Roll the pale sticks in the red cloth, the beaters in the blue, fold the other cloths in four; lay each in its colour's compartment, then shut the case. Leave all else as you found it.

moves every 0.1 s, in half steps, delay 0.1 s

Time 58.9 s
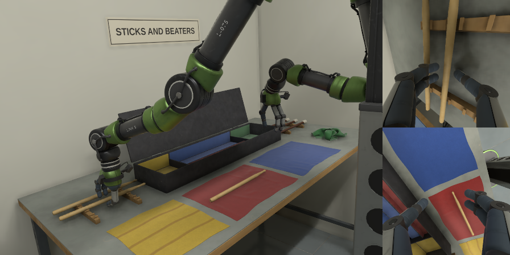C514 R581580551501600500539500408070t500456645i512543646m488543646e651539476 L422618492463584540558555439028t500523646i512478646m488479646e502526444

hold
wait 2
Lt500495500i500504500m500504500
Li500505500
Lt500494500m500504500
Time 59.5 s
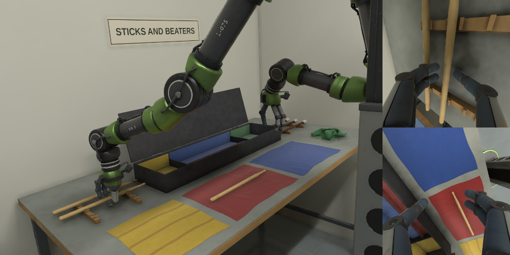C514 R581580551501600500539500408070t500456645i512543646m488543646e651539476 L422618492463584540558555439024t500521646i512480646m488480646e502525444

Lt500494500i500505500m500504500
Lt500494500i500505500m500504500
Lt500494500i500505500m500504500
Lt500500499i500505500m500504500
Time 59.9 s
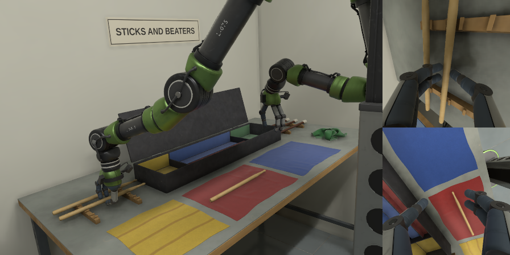C514 R581580551501600500539500408070t500456645i512543646m488543646e651539476 L422618492463584540558555439013t500515646i512485647m488485646e502525444

Lt500501499i500500499m500504500
Lt500497499i500501500m500501500
Lt500492498i500503499m500501499
Lt500489497i500506498m500503498
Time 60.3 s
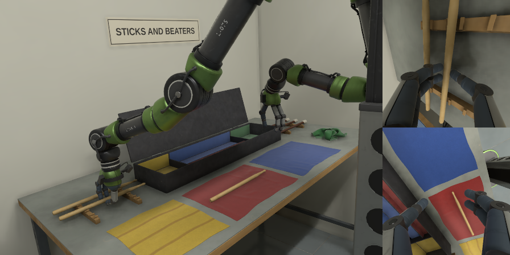C514 R581580551501600500539500408070t500456645i512543646m488543646e651539476 L422618492463584540558555439011t500515646i512486647m488486647e502525444

Lt500489496i500508497m500506497
hold
Lt500491497
Lm500506498
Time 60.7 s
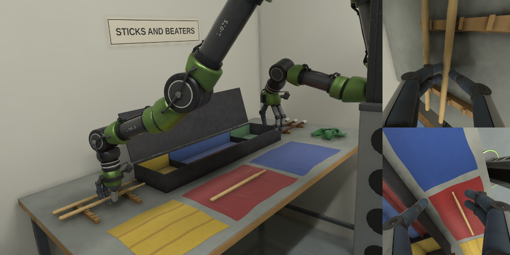C514 R581580550501600500539500408070t500456645i512543646m488543646e651539476 L422618491463584540558555439009t500513645i512486647m488486646e502525444

hold
hold
L501490499
L503480497
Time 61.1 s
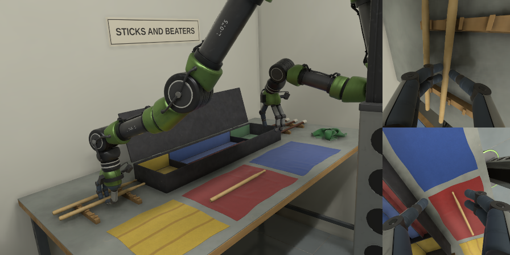C514 R581580550501600500539500408070t500456645i512543646m488543646e651539476 L422618491463584540558555439009t500513646i512487647m488487646e502526444

L509466489499500501500
L524460476
L547464450496502498500
L568474429
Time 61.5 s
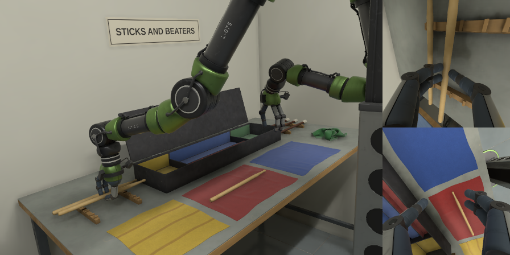C514 R581580551501600500539500408070t500456645i512543646m488543646e651539476 L424613489463584539557554439009t500512646i512487647m488486646e506529441

L582484414496500496500
L585488409496500496500
L588488409495500494500
L589490413493500495500
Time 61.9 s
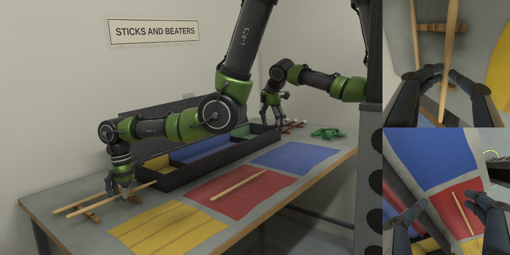C514 R582580550501600500539500408070t500456645i512543646m488543646e651539476 L437610475465586538558551437009t500512646i512487647m488486646e522537432

L597490422493500495500
L604492437493500495500
L613496464495500494500
L618498492495500494500
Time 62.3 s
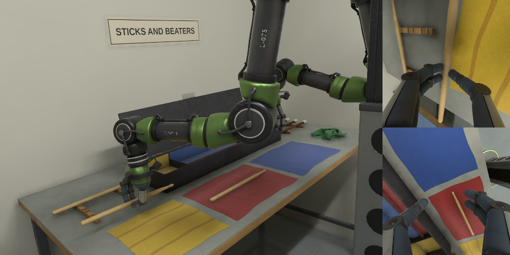C514 R581580551501600500539500408070t500456645i512543646m488543646e650539476 L453608463467588534560547435009t500512646i512487647m488486646e539542424

L621502516495500494500
L620502533495500494500
L618504540495500494500
L618504543495500494500
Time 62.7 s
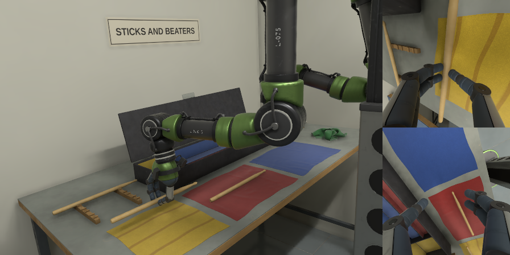C514 R582580551501600500539500408070t500456645i512543646m488543646e650539477 L476609466471591531562542434009t500512646i512487647m488486646e555543416

L617504541495500494500
L618504543496500496500
L618504543496500496500
L618504543495502494500
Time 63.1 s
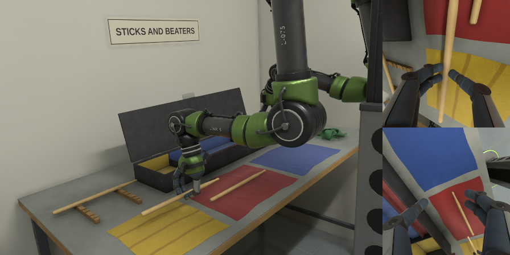C514 R582580551501600500539500408070t500456645i512543646m488543646e650539477 L496609474473592527563539433009t500512646i512487647m488486646e560542409

L618504543496502493500
L616504544496500493500t500492497i500509497
L614504544496500493500
L609506545495500491500
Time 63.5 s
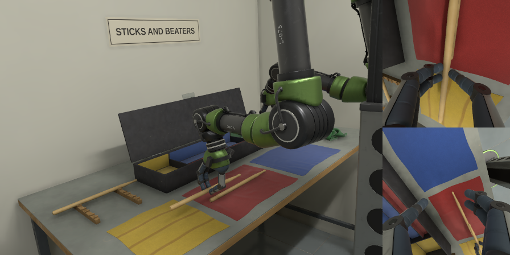C514 R582580551501600500539500408070t500456645i512543646m488543646e650539477 L516610481475594524564534431009t500512646i512487647m488486646e559542404

L602510546494500490500
L595512550491500490500
L585516553489500488500
L577518554488502487500
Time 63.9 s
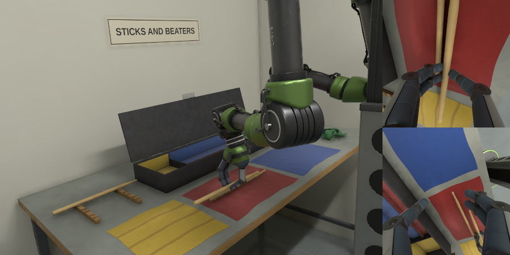C514 R582580551501600500539500408070t500456645i512543646m488543646e650539477 L531612488479596520565529430009t500512646i512487647m488486646e555542406

L568520555487500485500
L562522555487500485500
L556522552485500484500
L550524547485500484500
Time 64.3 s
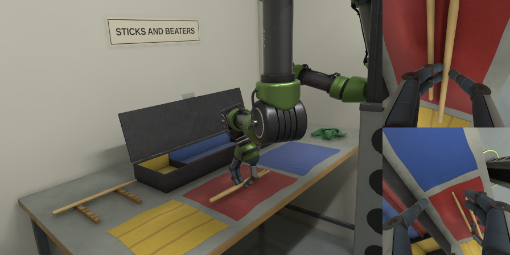C514 R582580551501600500539500408070t500456645i512543646m488543646e650539476 L543616497487598512567518428009t500512646i512487647m488486646e551543417

L533524532485500484500
L519524518485500484500
L507518505488500487500
L503514500491500490500
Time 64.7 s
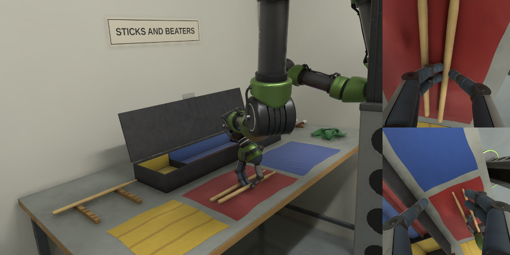C514 R582580551501600500539500408070t500456645i512543646m488543646e650539476 L549620502496600503568505427009t500512646i512487647m488486646e549542430

L500506497
hold
Lt500491496i500507497
hold
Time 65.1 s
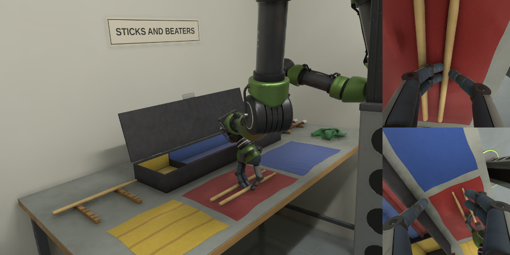C514 R582580551501600500539500408070t500456645i512543646m488543646e650539476 L549621502500600500568500427009t500512646i512487647m488486646e549542433

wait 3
L500500497
hold
hold
L500502497t500495498i500504499m500503499
Lt500501500i500501500m500501500
Lt500502500i500499500m500499500
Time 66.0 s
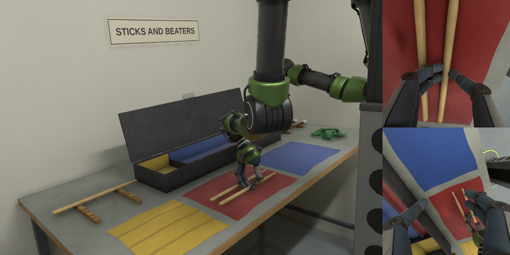C514 R582580551501600500539500408070t500456645i512543646m488543646e650539476 L549621502500600500568500427009t500512645i512486647m488486646e549542433

Lt500503500i500497500m500497500
Lt500503500i500496500m500496500
Lt500503500i500496500m500496500
Lt500503500i500496500m500499500
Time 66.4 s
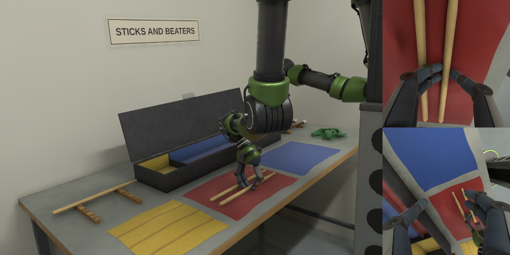C514 R582580551501600500539500408070t500456645i512543646m488543646e650539476 L549622502500600500568500427014t500515645i512484647m488484646e549542433

Lt500505500
Lt500505500
Lt500505501
hold
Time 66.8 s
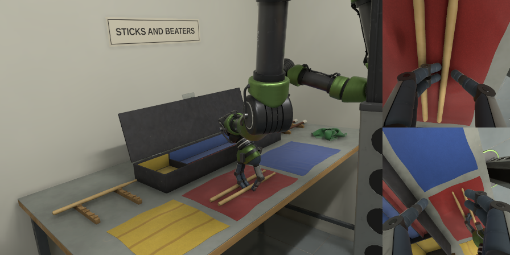C514 R582580551501600500539500408070t500456645i512543646m488543646e650539476 L549622502500600500568500427020t500519645i512482646m488482646e549542433

hold
L501490499503500503500
L502480496507500505500i500499500m500499500
L496464493512500511500i500499500m500497500
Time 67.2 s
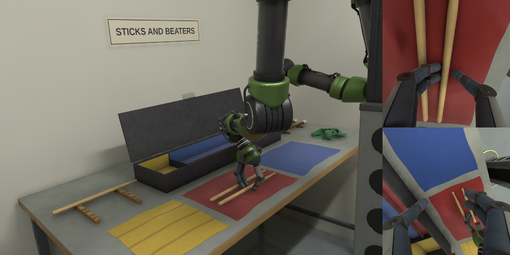C514 R582580551501600500539500408070t500456645i512543646m488543646e650539476 L548621502499600500568500427022t500520645i512481646m488482646e549542433

L487454488518500514500i500499500
L456452475520500520500
L426456464523500520500
L402462456521500521500
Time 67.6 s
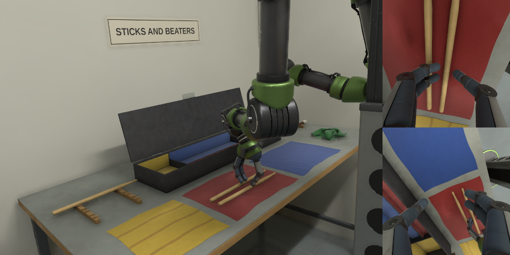C514 R582580551500600500539500408070t500456645i512543646m488543646e650539476 L544614500490599510568514428024t500521646i512480646m488480646e550543421

L392466454521500521500
L389468454521500521500
L385470455521500521500
L383474459519500518500
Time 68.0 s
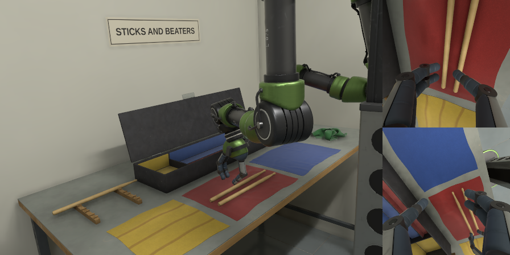C514 R582580551501600500539500408070t500456645i512543646m488543646e650539476 L528608494481596522565529430025t500521646i512480646m488480646e553543412

L380478464516500518500
L376482468513500515500
L373486474511500512500
L370490477509498510500
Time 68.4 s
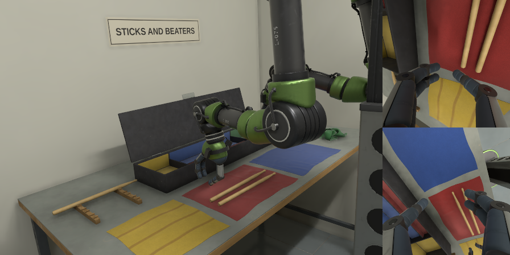C514 R582580551500600500539500408070t500456645i512543646m488543646e650539476 L508604488472591531562542434025t500521646i512480646m488480646e557542408

L370492477508498512500
L370492477506498510500
L370492477506500510500
L368492478508500509500
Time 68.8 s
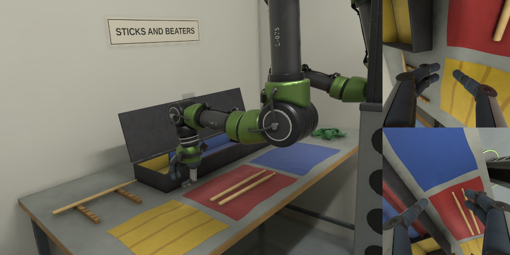C514 R582580551501600500539500408070t500456645i512543646m488543646e650539476 L485603484467587536560549436025t500521646i512480646m488480646e555543414

L370492477508500509500
L370490477508500509500
L371490478508500509500
L373494484508498509500
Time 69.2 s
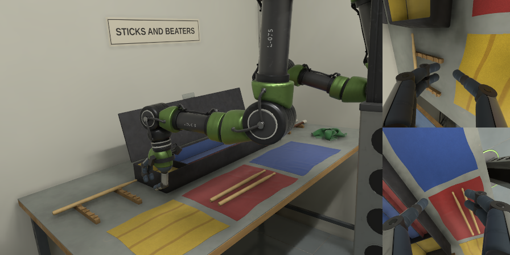C514 R581580551501600500539500408070t500456645i512543646m488543646e650539476 L460601480463583541557555439025t500521646i512480646m488480646e543543423

L379498493508498509500
L389506507507498507500
L400512519507500507500
L414518533
